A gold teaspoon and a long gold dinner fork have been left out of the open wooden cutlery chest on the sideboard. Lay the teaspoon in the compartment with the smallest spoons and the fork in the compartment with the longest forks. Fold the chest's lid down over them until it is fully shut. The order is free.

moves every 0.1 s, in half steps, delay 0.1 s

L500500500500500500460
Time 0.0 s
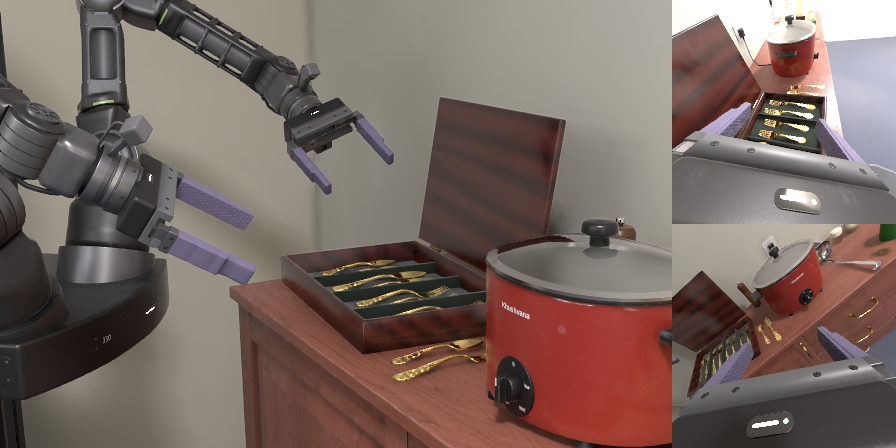C512 R477563530582551524509530405110e355488550 L511563650552553433415532458110e401488695

L501502494500496500460
L505506485498492502460
R498498500 L510512469497484507500
L515520454498474509460
L517522447496468511460
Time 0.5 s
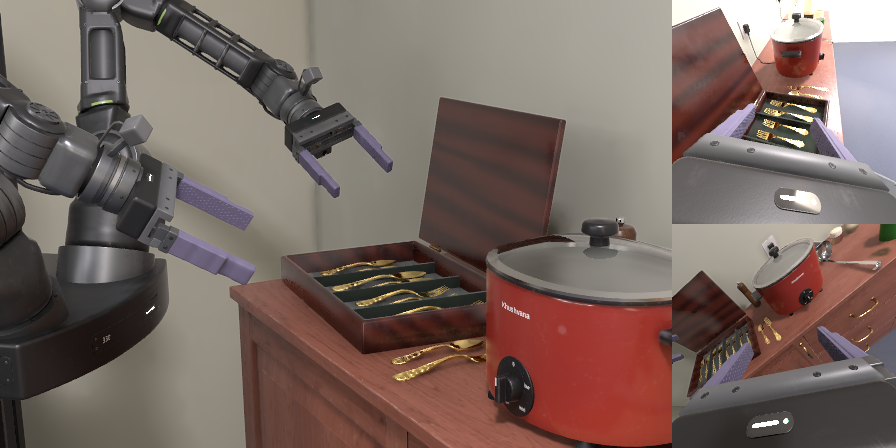C512 R477563530582552524509530405110e355488550 L514566644558555439419527448085e401488695

L519524443496466511460
L514520452498472509460
L508514470499482506465
L506508480499488504500
L504506483498488502500
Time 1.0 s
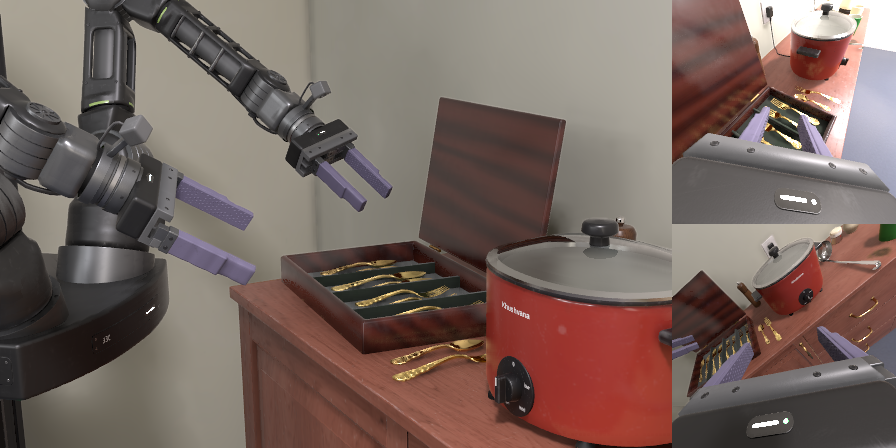C512 R477563530582552524509530405110e355488550 L518571633565558452431520430040e407487694

L502508481499488504500e519506514
L504510481499490504500e525510523
L510514471497484507500e542508514
L513520456496474509500
L515522444498468509500
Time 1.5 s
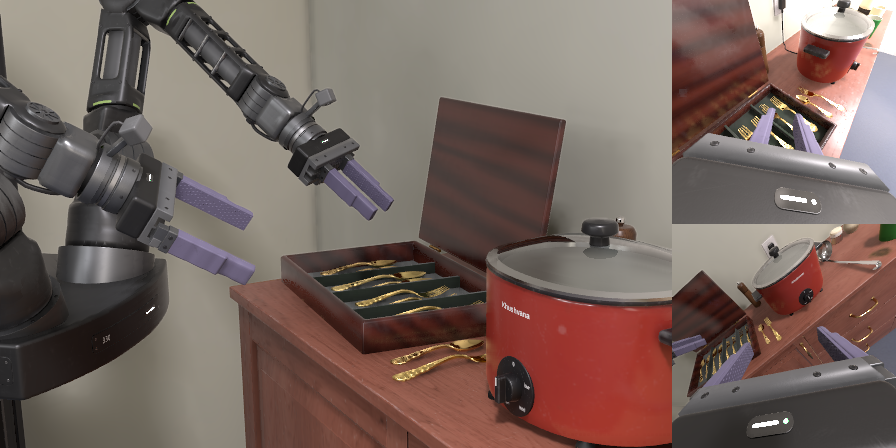C512 R477563530582552524509530405110e355488550 L520575625569562461442514420032e416488695

L516522441496466511500
L516524441496466511500
L515524444496466511500
L515524444496466511500
L512524442496468511500
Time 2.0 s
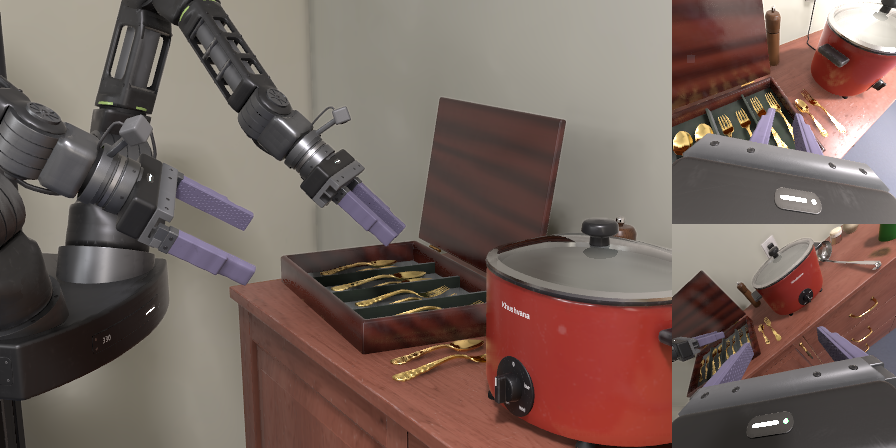C512 R477563530582552524509530405110e355488550 L525582609571568482470507405032e430485671

L512526442496468511500
L513526444496466511500
L513524444496466511500
L513524444496468511500
L513526444494468511500
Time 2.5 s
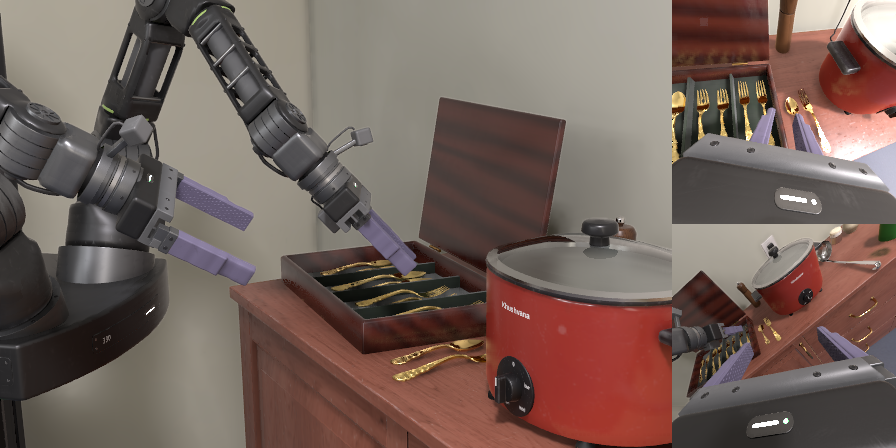C512 R477563530582552524509530405110e355488550 L529589593565576502501502400032e440491647

L513526446494466511500
L511524445496466511500
L510524443496468511500
L513524444496468509500
R498498502 L513524444496468509500
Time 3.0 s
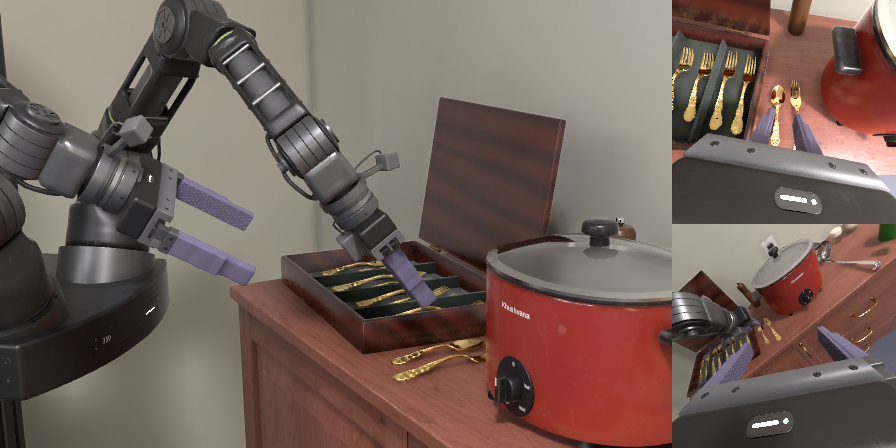C512 R477563530582552524509530405110e355488550 L532597577553583518532500405032e450506627

L508518453496474509500
L506512470497482505500
L503504483496492501500
L501500494498498500500
hold
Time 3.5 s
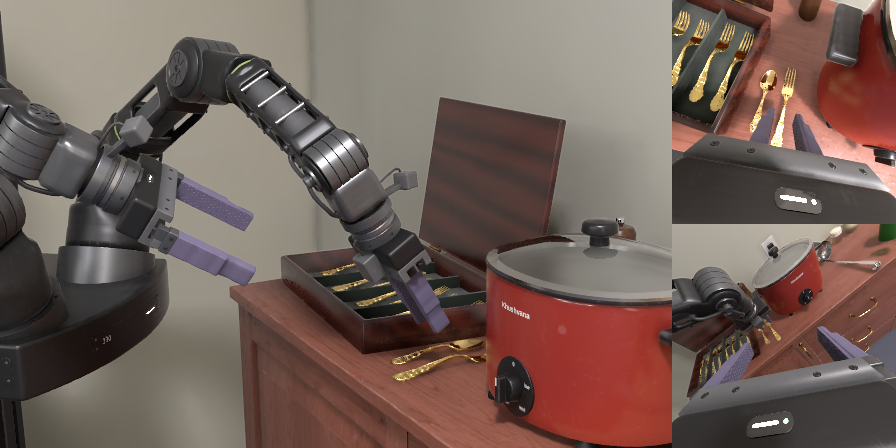C512 R477563530582552524509530405110e355488550 L533601569546586524546500411032e454518618

hold
hold
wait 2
L497496505
hold
L499496504
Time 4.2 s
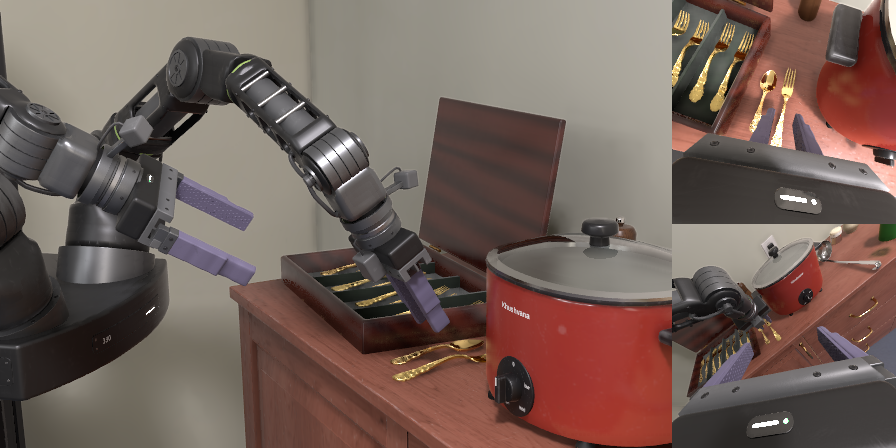C512 R477563530582551524509530405110e355488550 L533600570546586524546500411032e454517619

hold
hold
L503506503
L508518507
L517534513
L524546515
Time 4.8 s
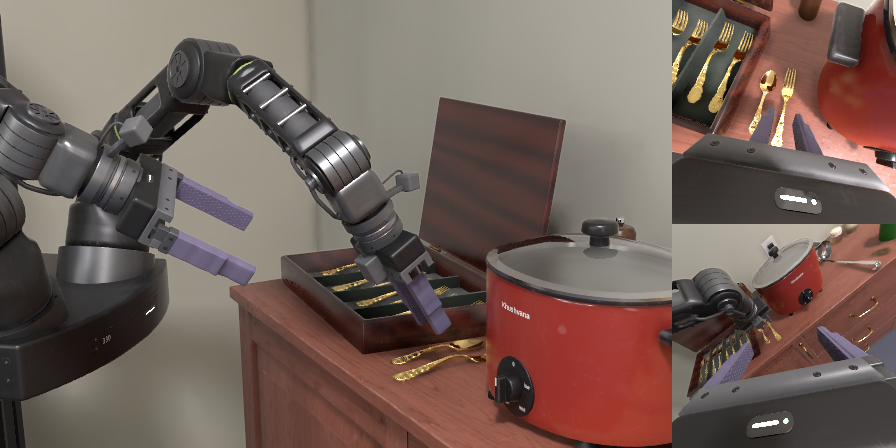C512 R477563530582551524509530405110e355488550 L535603570546586524546500411032e456519619

L524548515
L519542514500500500468
L515530511
L510520508
L505508505
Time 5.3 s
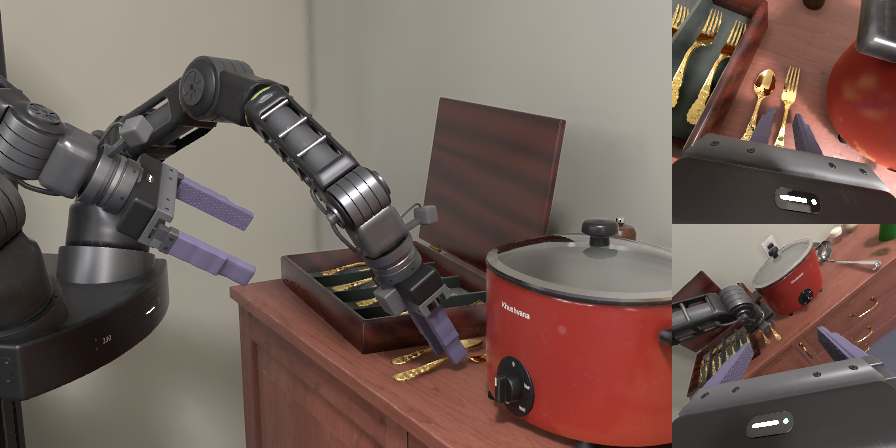C512 R477563530582552524509530405110e355488550 L541615574545586524546501411031e460525618

hold
hold
hold
hold
hold
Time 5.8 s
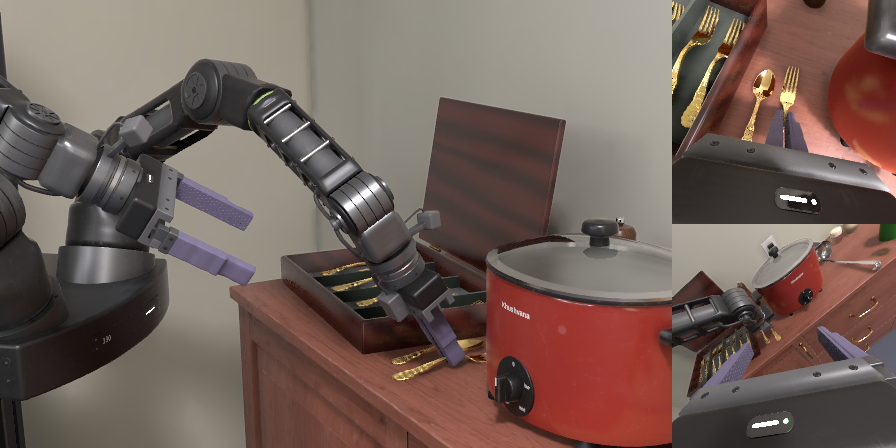C512 R477563530582551524509530405110e355489550 L541615574545586524546501411006e460525618

L498488502
L498476502
L498456500
L499438504
L499422515
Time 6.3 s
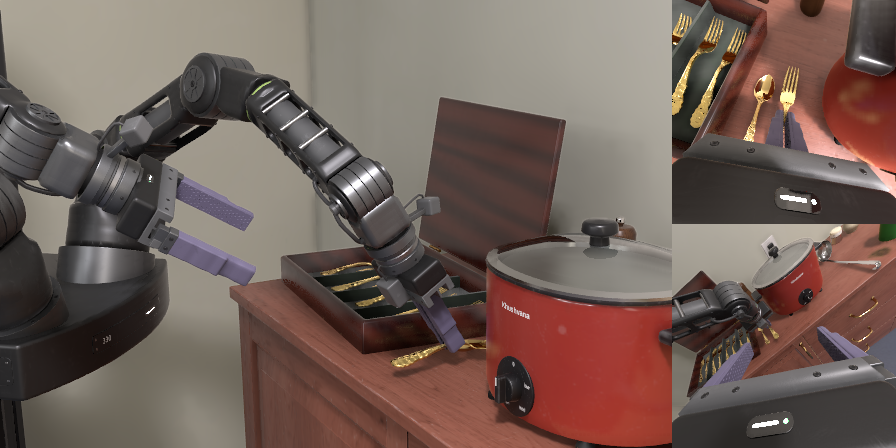C512 R477563530582551524509530405110e355488550 L541607574546586524546500411006e459522620

L496418529500502500500e482448530
L493434555500506500500
L490456580500508500500
L491476594500508500500
L490488596500508500500
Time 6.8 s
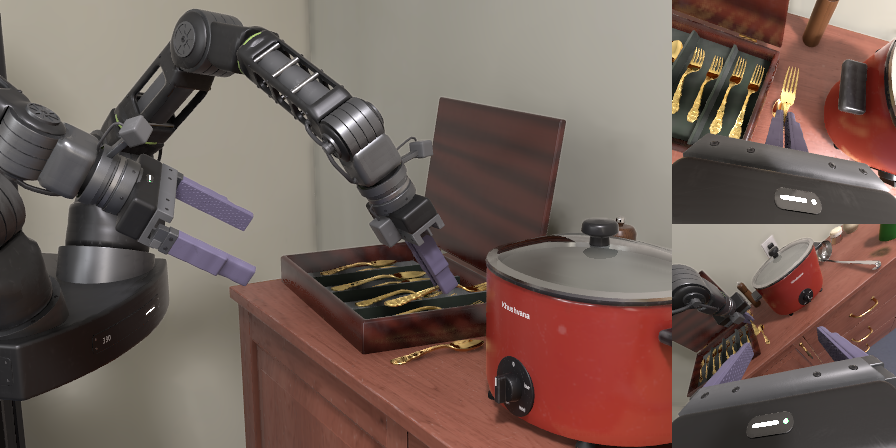C512 R477563530582551524509530405110e355488550 L539592590548586521541500409006e454504635

L490496596500508502500
L489498592500508502500
L490510580500506500500
L493522561500504500500
L495524536
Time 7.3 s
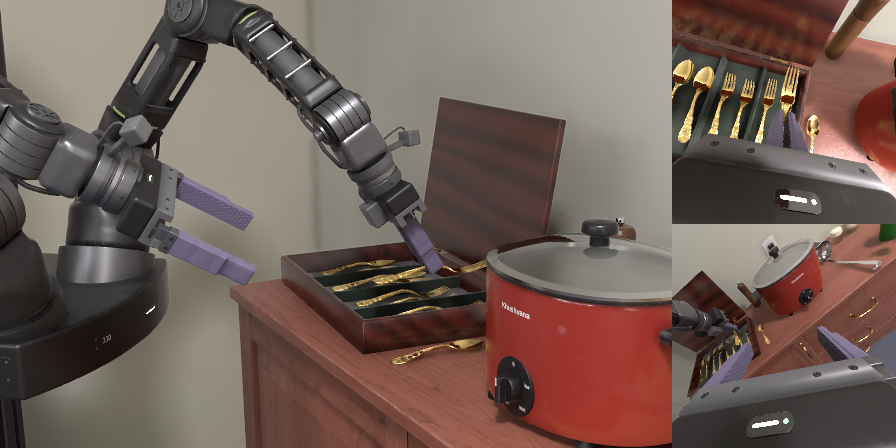C512 R477563530582551524509530405110e355488550 L537594612549586518534500406006e450495651

L499520513
L498512502
L498502500500502500500
hold
hold
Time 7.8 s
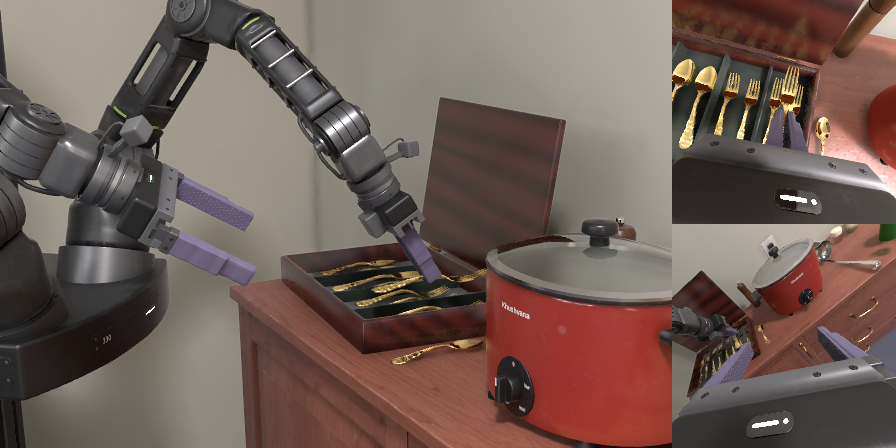C512 R477563530582552524509530405110e355488550 L537597613548586517534500406006e450496651

hold
hold
hold
L498498500
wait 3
L498506502
L498518500
L498534500
L498544500e509512476
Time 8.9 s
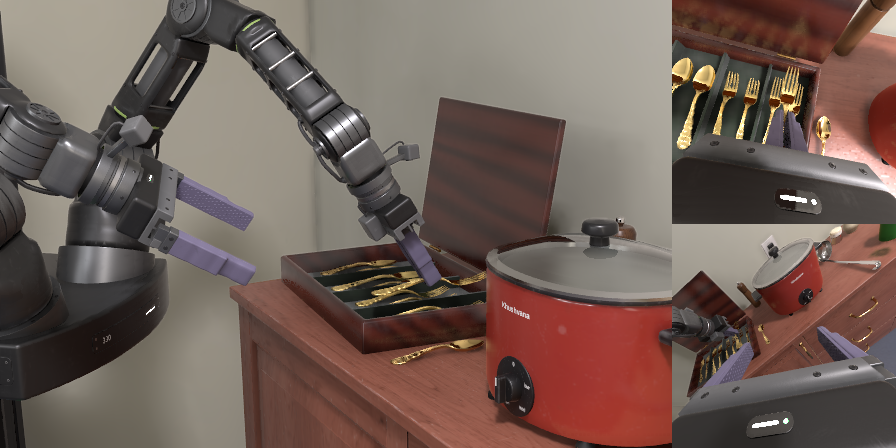C512 R477563530582552524509530405110e355488550 L537600613548586517534500406006e452497649

L498544502
L496536501
L497524503
L498516500500500500510
hold
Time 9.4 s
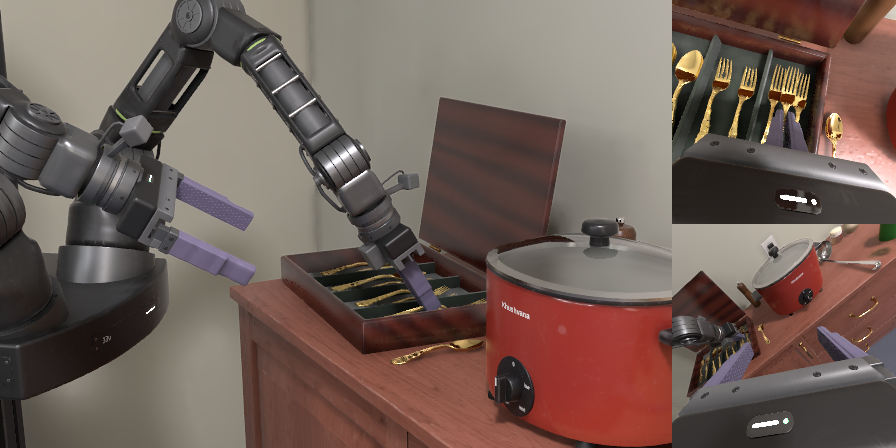C512 R477563530582552524509530405110e355488550 L537610613548586517534500406006e454500645

L498502502
hold
L498498502
hold
hold
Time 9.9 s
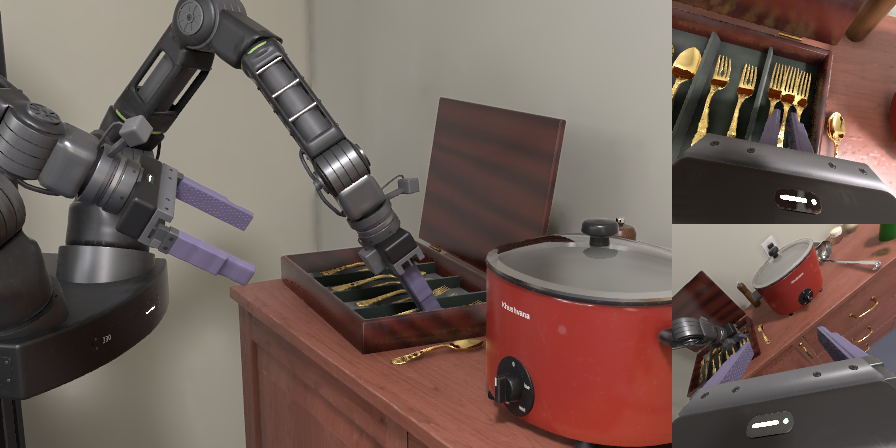C512 R477563530582551524509530405110e355488550 L537611613548586517534500406016e454500645

hold
L498488500
L498472500
L494450499
L491434494500500500516
L485436466498498502500
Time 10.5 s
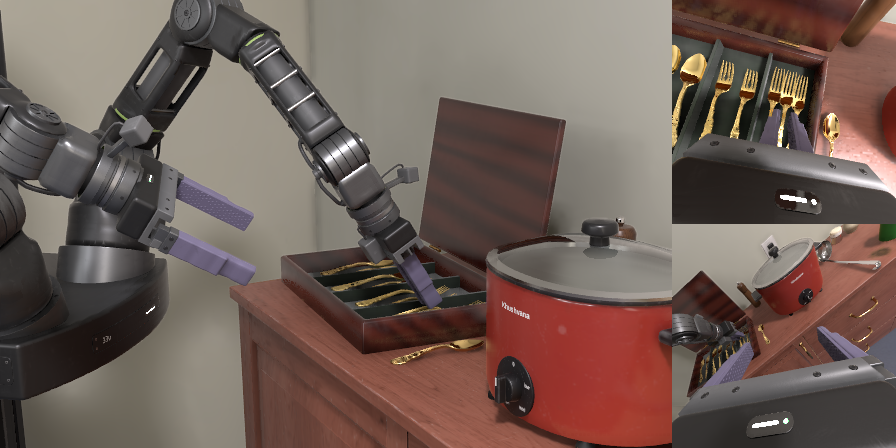C512 R477563530582552524509530405110e355488550 L536603612548586517534500406016e451496649

L480454437499494504500
L480486414499492504500
L478510405499494504500
L479518412497494505500
L482516426497494505500
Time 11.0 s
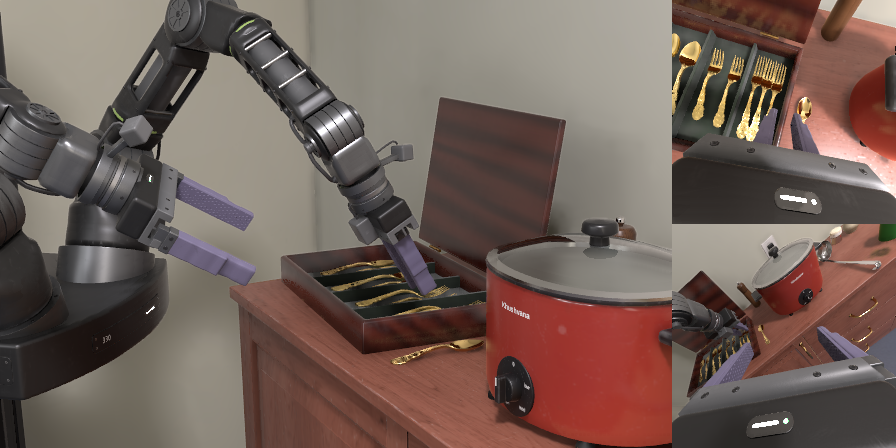C512 R477563530582552524509530405110e355488550 L531597592544588519538500408032e453502637

L487512448
L491506469498498502500
L495500487
hold
hold
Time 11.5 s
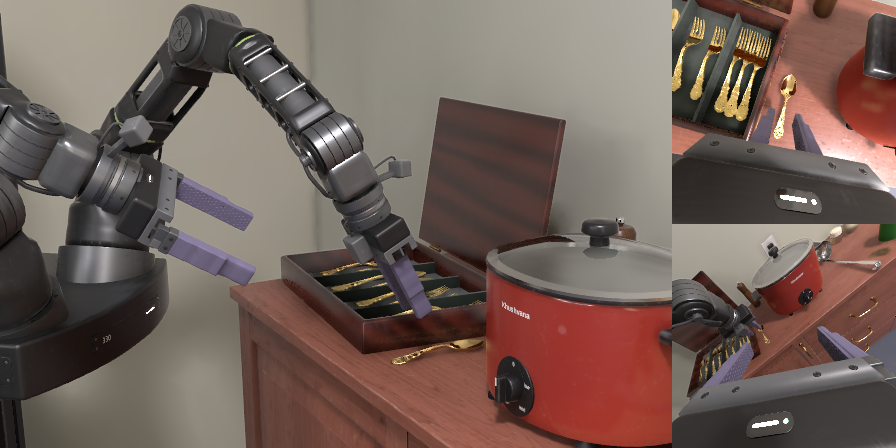C512 R477563530582551524509530405110e355488550 L529600582541589519541500409032e454506631

hold
hold
hold
L501498504
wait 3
L501508504
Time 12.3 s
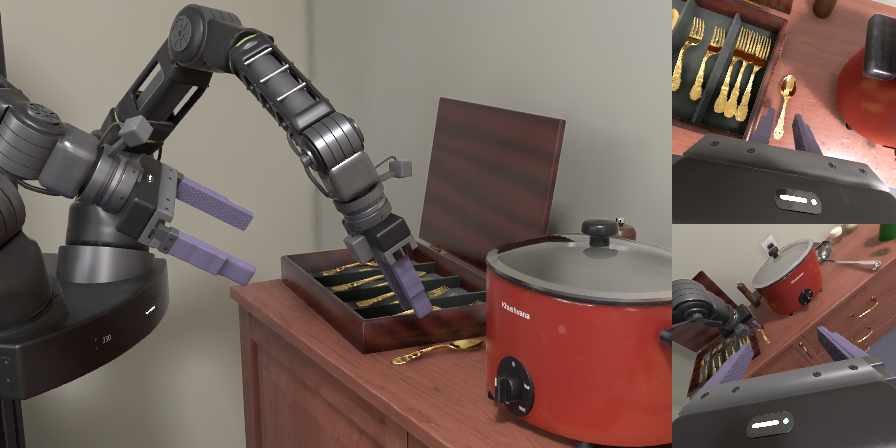C512 R477563530582551524509530405110e355488550 L529600582541589519541500409032e454506631

L508518507
L517536511
L521548514e512522487
L521550514
L519542510500502498468
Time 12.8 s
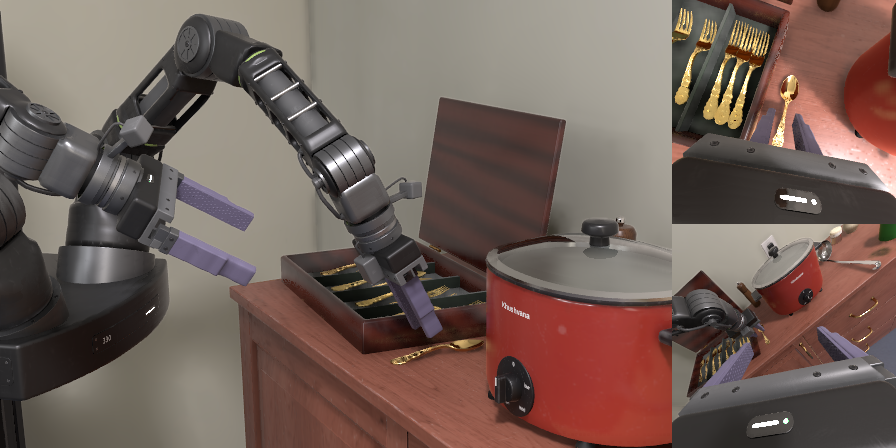C512 R477563530582552524509530405110e355489550 L534610584541589519541500409032e457511629

L514532509
L509520506
L505508505
hold
hold
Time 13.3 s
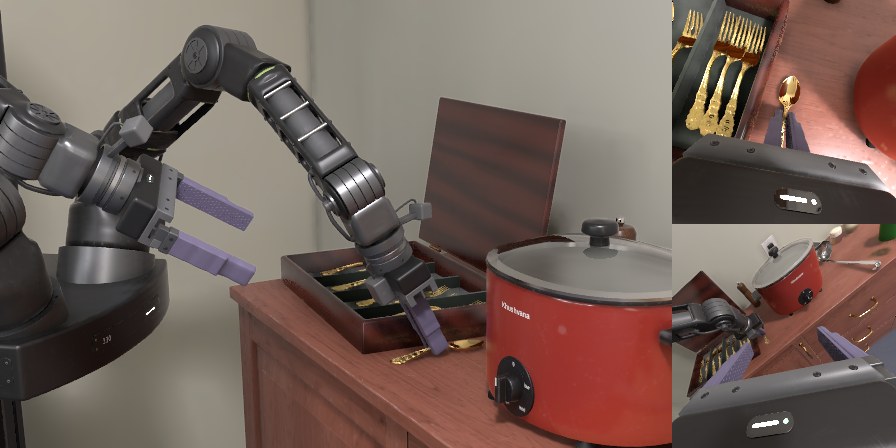C512 R477563530582551524509530405110e355489550 L536615585542589518540500408007e459514628

hold
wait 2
L498488502
L498474502
L498452500
L497432505500498500500
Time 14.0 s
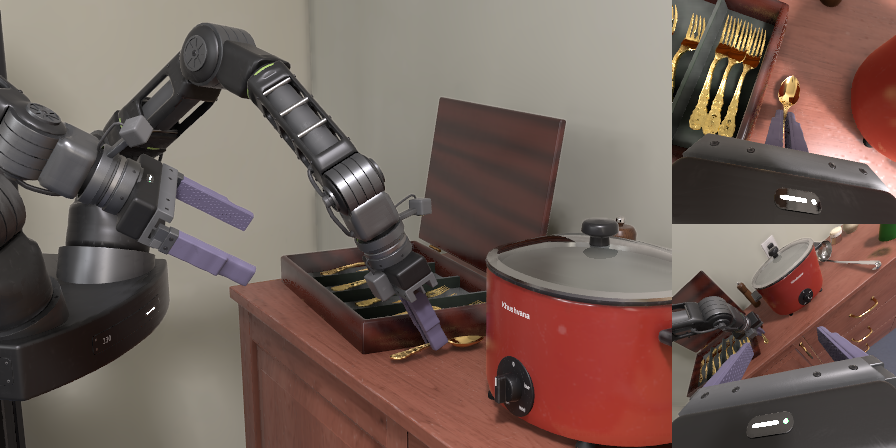C512 R477563530582551524509530405110e355489550 L536612585542589518540500408006e458511630

L494418520
L489416537
L481438565
L474466589502500500500
L472486600
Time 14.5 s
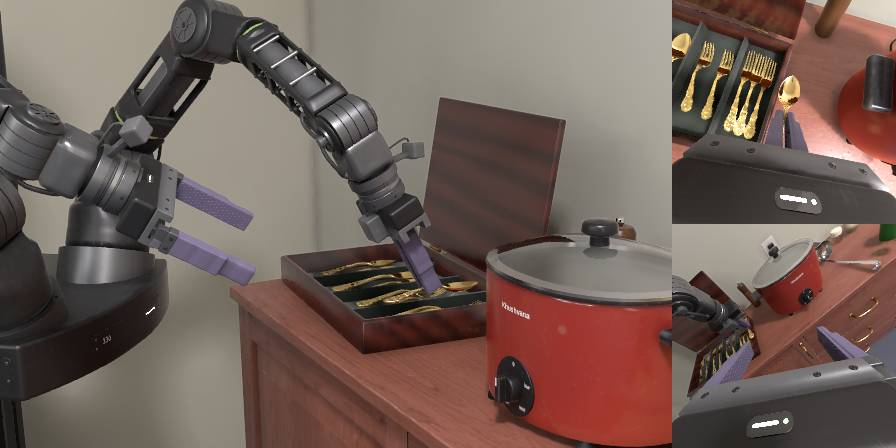C512 R477563530582551524509530405110e355489550 L533593595542589518541500409006e452499643

L472494600500502500500
L472498600
L470498600502500500500
L470498600
L470496600
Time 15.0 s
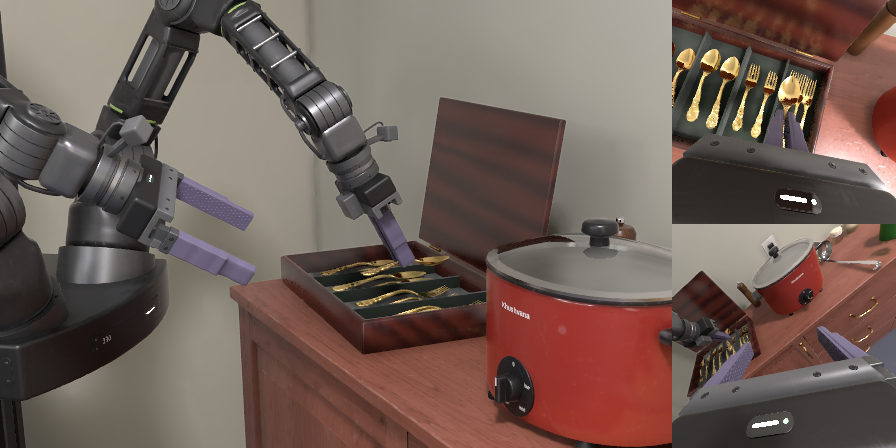C512 R477563530582551524509530405110e355489550 L526592623543588518540500408006e442489663

L472496600500500500500
L472496598
L470496598502500500500
L470496598502500498500
L472498600
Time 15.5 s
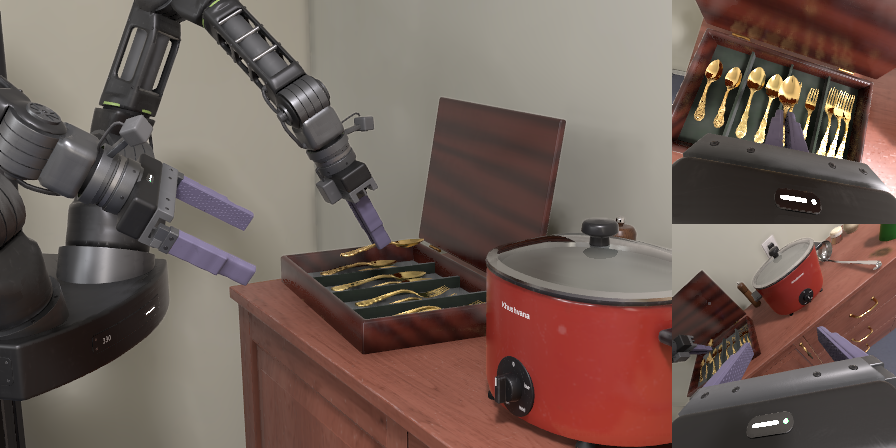C512 R477563530582551524509530405110e355489550 L518591650544588519539500408006e429486682

L472498600502502500500
L472496598
L471498596
L475512583
L481524565
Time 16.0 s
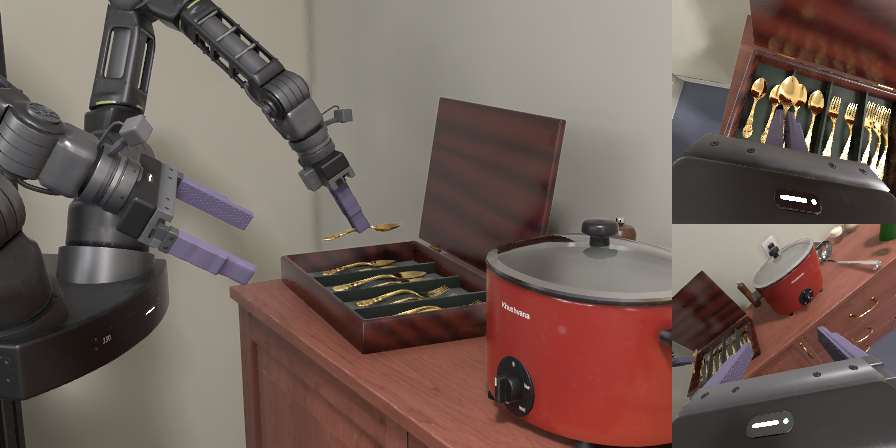C512 R477563530582551524509530405110e355489550 L511591676545587518538500408006e414488695

L489526537502500498500
L495522513
L499514504
hold
hold
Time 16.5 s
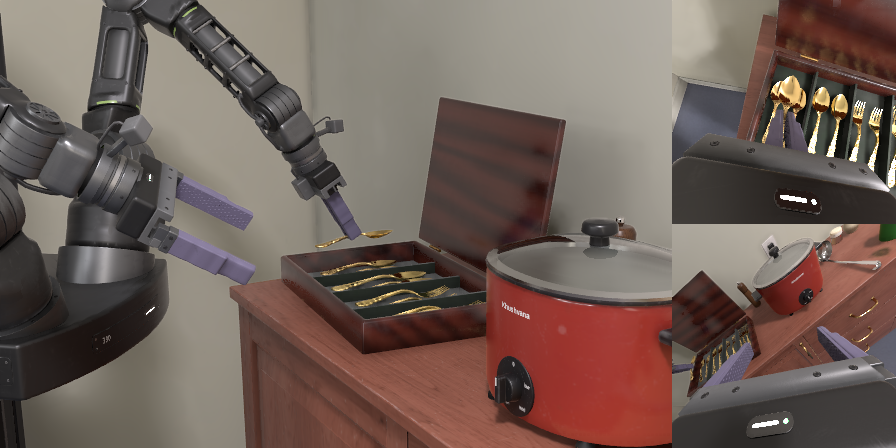C512 R477563530582552524509530405110e355489550 L509597683546587519538500407006e414488695

hold
hold
L500498498
hold
L500498498
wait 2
L500500500
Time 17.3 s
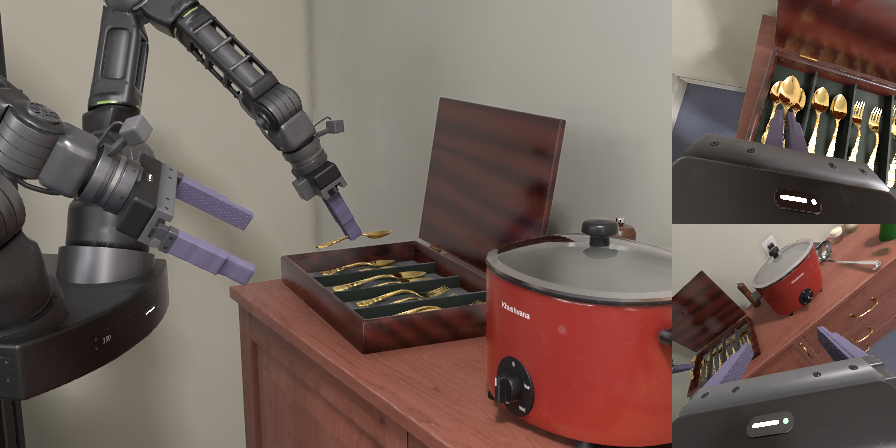C512 R477563530582551524509530405110e355489550 L509597683546587519538500407006e414488695

hold
L500508500
L498518500
L498532500
L500544500
L500544498
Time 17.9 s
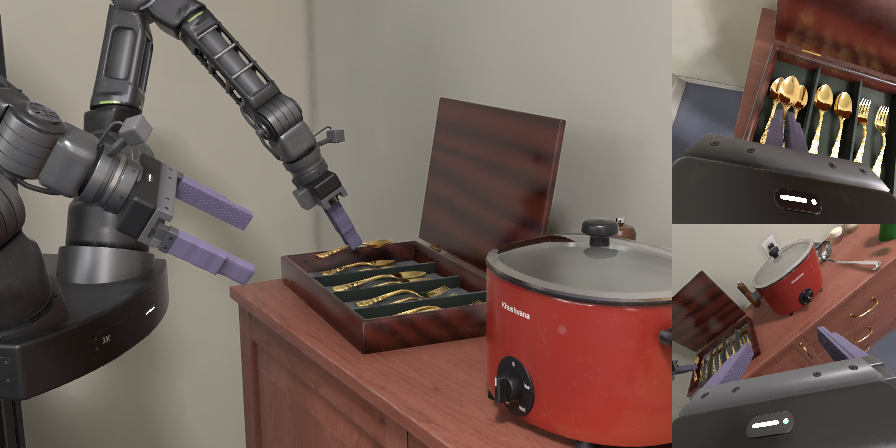C512 R477563530582551524509530405110e355489550 L509604683546587519538500408006e420487692

L498536498
L498526498
L498518500500500500510
L498508500500500500509
hold
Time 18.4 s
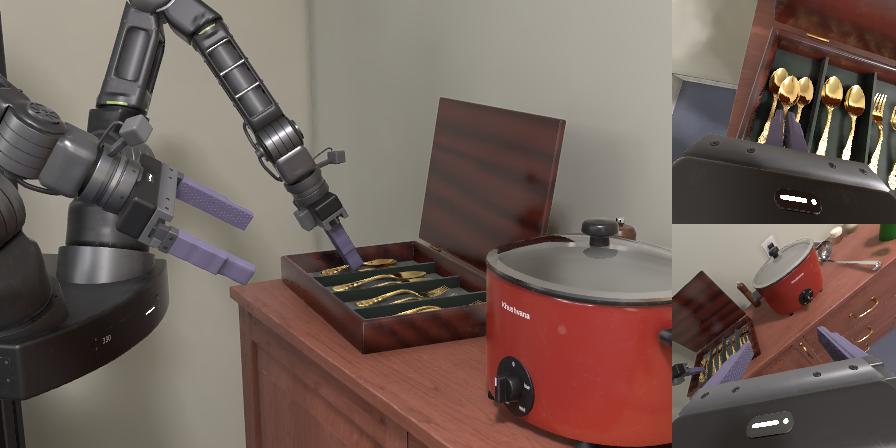C512 R477563530582552524509530405110e355489550 L509611683546587519538500407006e426488689

hold
hold
hold
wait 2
L500488500
L498474500
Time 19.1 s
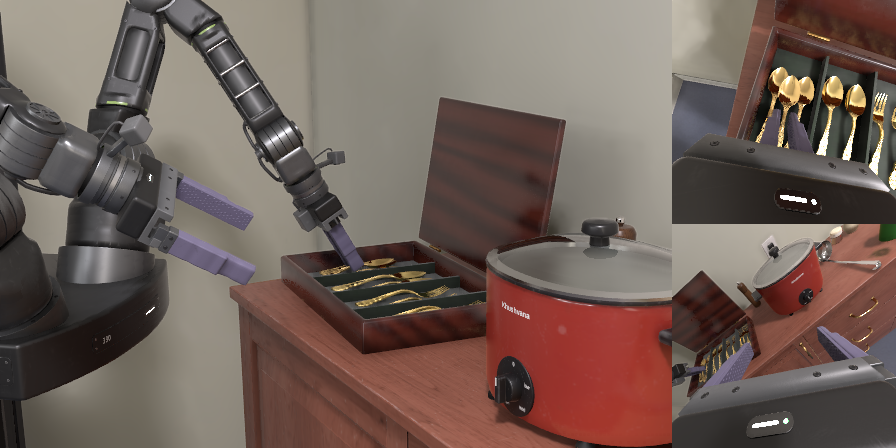C512 R477563530582552524509530405110e355489550 L509610683546587519538500408015e425488690

L496452501
L497432497500502500540
L506420489506510501540
L519416484513516503540e472506520
L532428479517522504540e499502506
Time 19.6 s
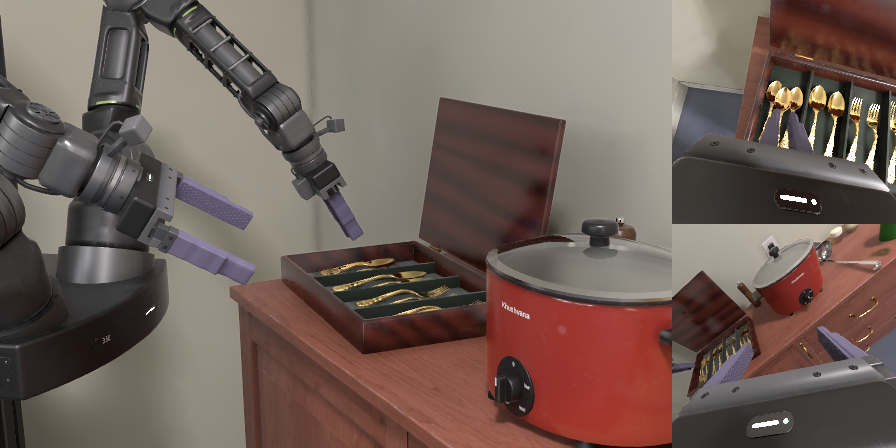C512 R476563530582551524509530405110e355489550 L510591681546586520532505405015e413488696

L540444475519528504540
L542454475519528504540
L542456475519528504500
L542456475521530504500
L541456473521530502500
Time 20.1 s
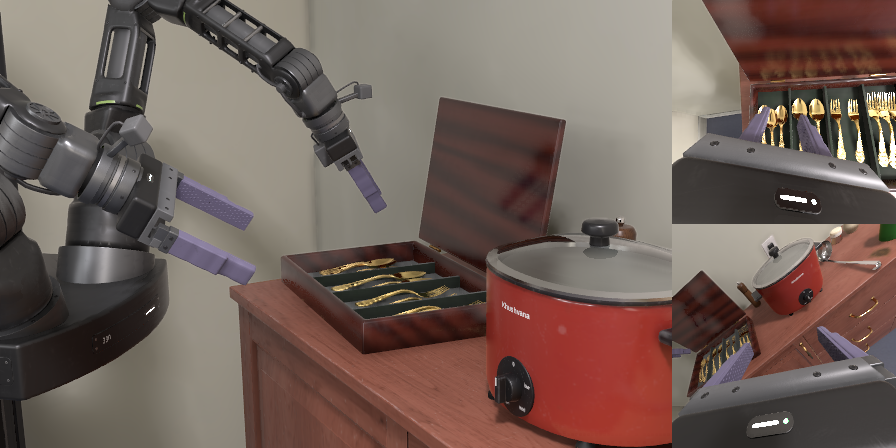C512 R477563530582552524509530405110e355489550 L522578674548584523505524403058e419487692

L542456475519528502500
L542454475519528502500
L542454475519528502500
L540456475521528504500
L542456475521528504500
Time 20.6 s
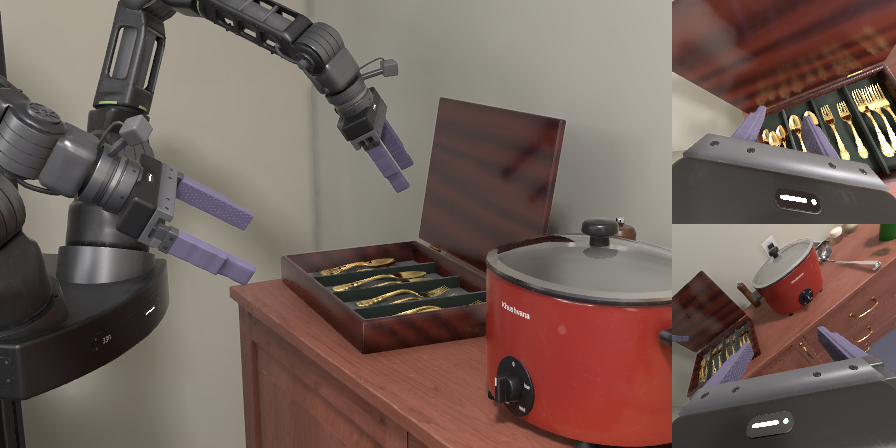C512 R477563530582552524509530405110e355489550 L533566666552582525478541411062e425486685

L542456475519528502500
L540456475519530502500
L540454475521530502500
L542454475519528502500
L542456475519528502500
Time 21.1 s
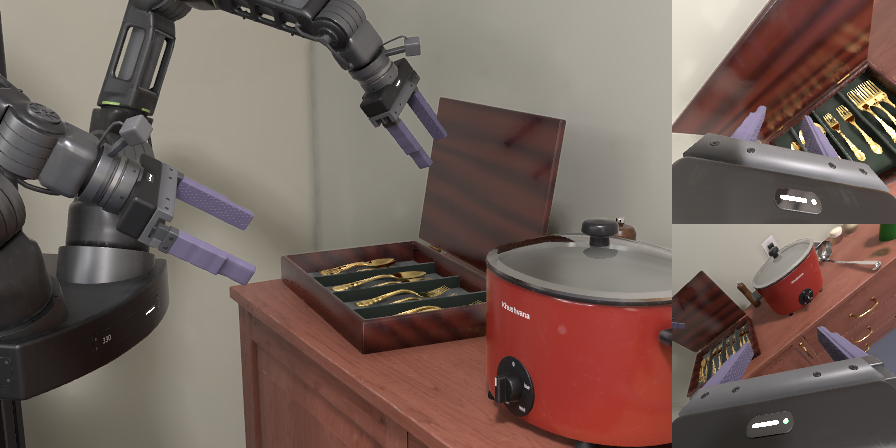C512 R477563530582552524509530405110e355489550 L545554659557579525455555430062e432487679

L540456475521528504500
L540454475521528504500
L542454475519530502500
L542456475519530502500
L540456475519528502500
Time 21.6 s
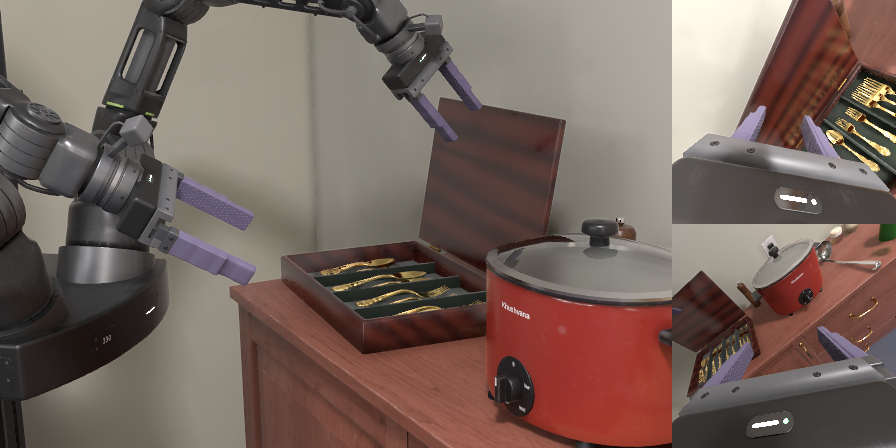C512 R477563530582552524509530405110e355489550 L557542652560576524437564457062e439488672

L536458476519526502500
L529466482515520501500
L518478488510514500500
L507488494
hold
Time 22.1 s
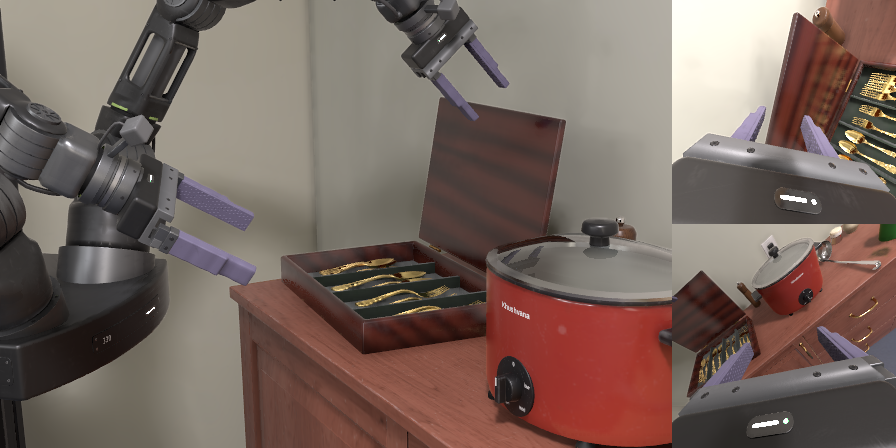C512 R477563530582552524509530405110e355489550 L564535647563574523430567475062e444491667

hold
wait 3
L497498503
hold
L497498503
hold
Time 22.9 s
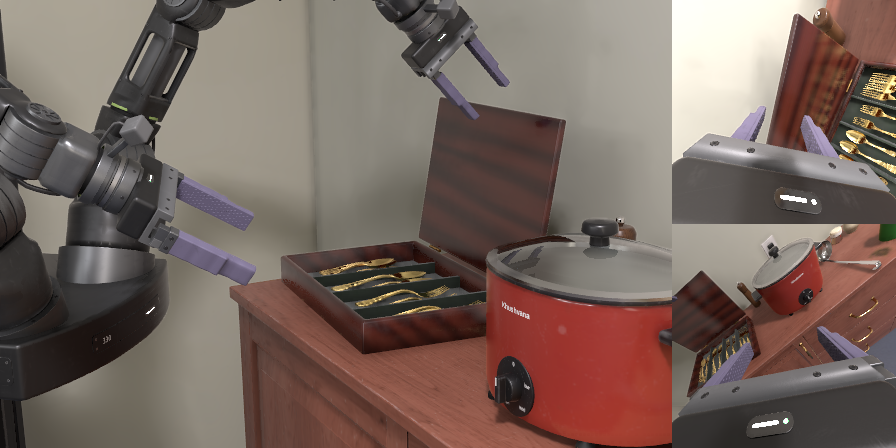C512 R477563530582552524509530405110e355489550 L564534648563574523430567475062e444490667

hold
L502504502
L507512505
L516524509
L523534511
L527538513
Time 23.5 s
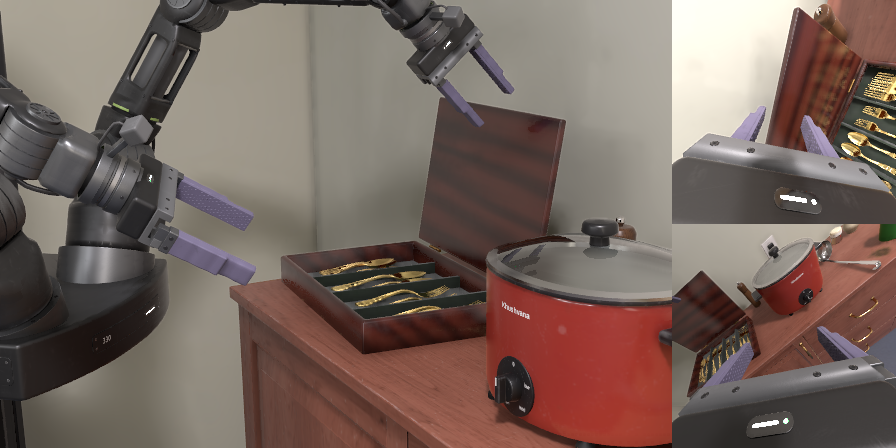C512 R477563530582552524509530405110e355489550 L567540649563574523430567475062e447492667

L527536511
L518526508
L509516506
L492506502
L478500492
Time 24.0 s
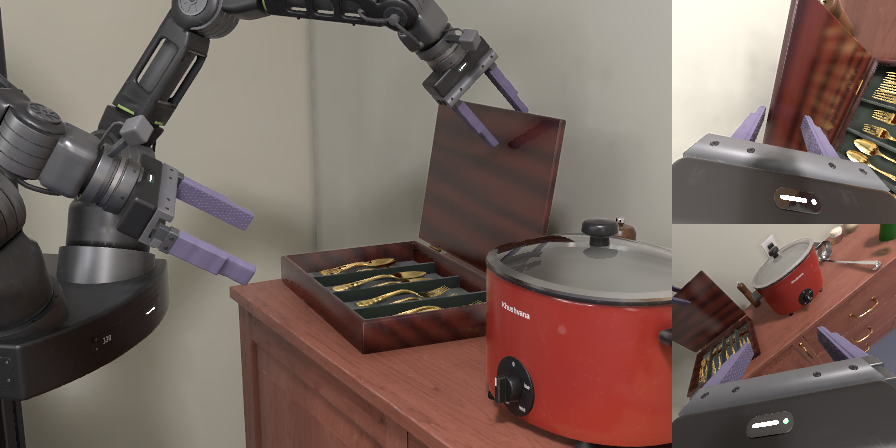C512 R477563530582552524509530405110e355489550 L571547651563574523430567475062e449494666

L463496488e474484502
L452496484
L443498481
L438500478
L429502476
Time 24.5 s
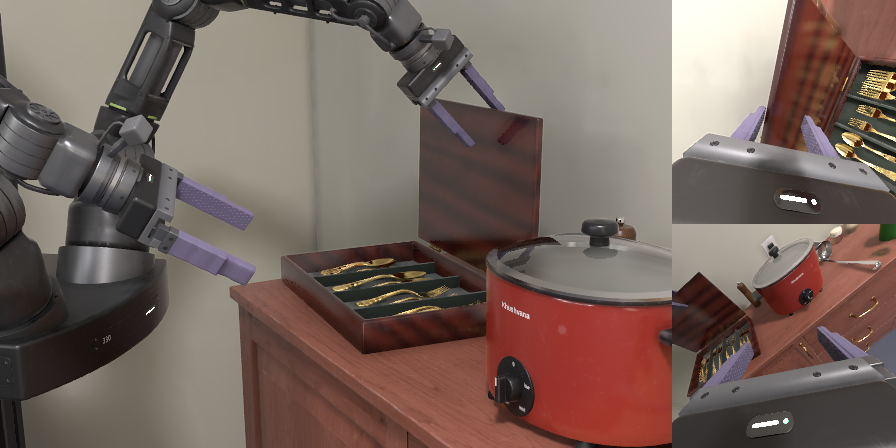C512 R477563530582552524509530405110e355489550 L559545646564573523431568475063e440489669

L423504474
L414508471
L408514471
L408528471
L412540472
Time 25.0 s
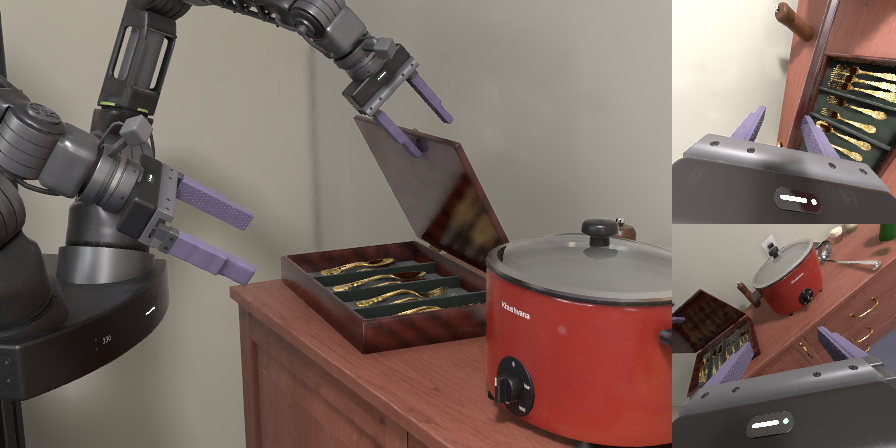C512 R477563530582552524509530405110e355489550 L536549638564574522430567475062e429485677

L417556473
L423566475
L432574478
L438580478
L447582483
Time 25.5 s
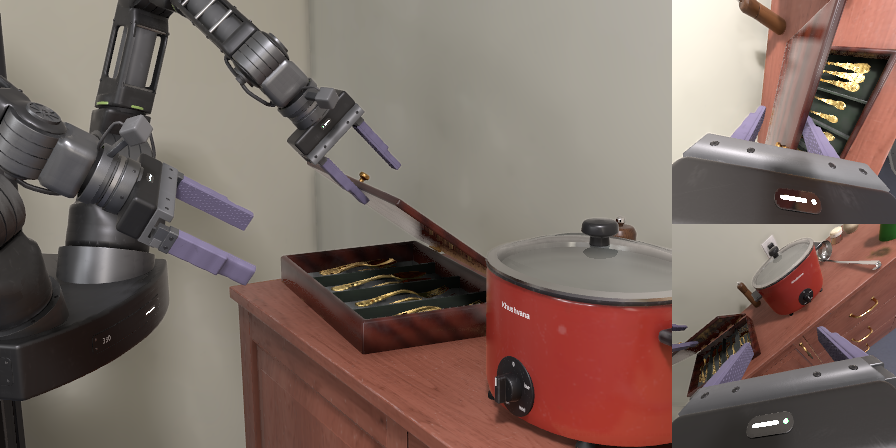C512 R477563530582552524509530405110e355489550 L516569631564574523431568475062e426485677

L456582485
L463580488
L469578490
L476568495
L483554496
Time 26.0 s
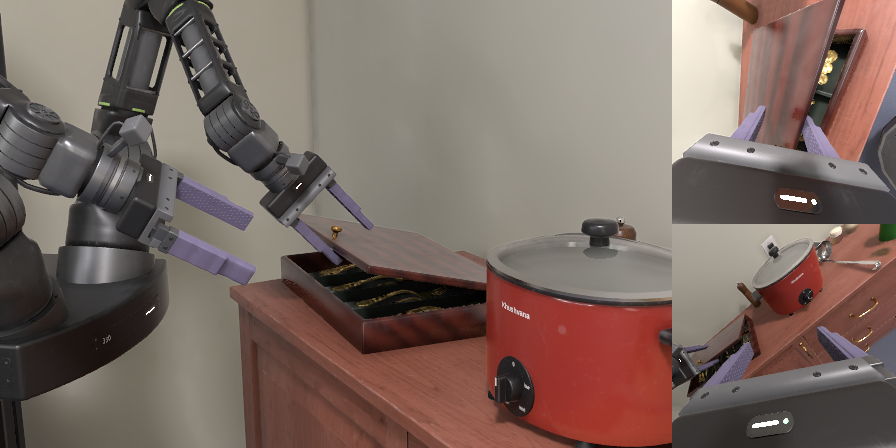C512 R477563530582552524509530405110e355489550 L507591627564574523431568475062e432485668

L485538497
L485522497
L485514497
L487510497
L487506497
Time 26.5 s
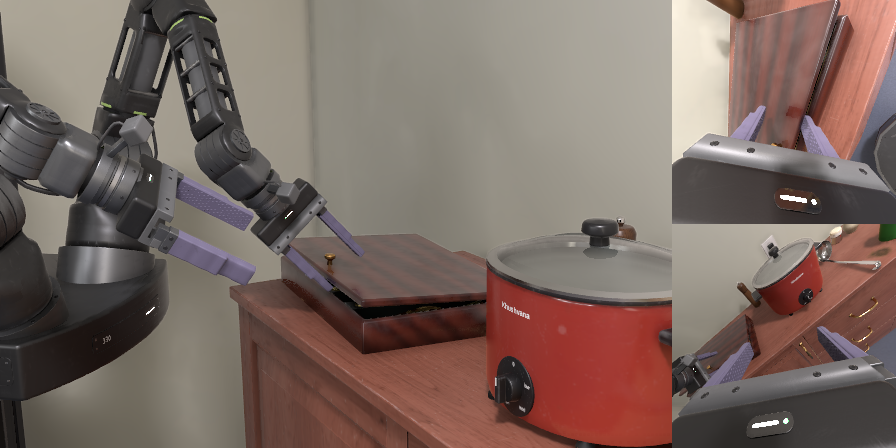C512 R477563530582552524509530405110e355489550 L503598626563574523430567475062e434486663

L485504497
L485502497
L485500497
L489500498
Le495498495
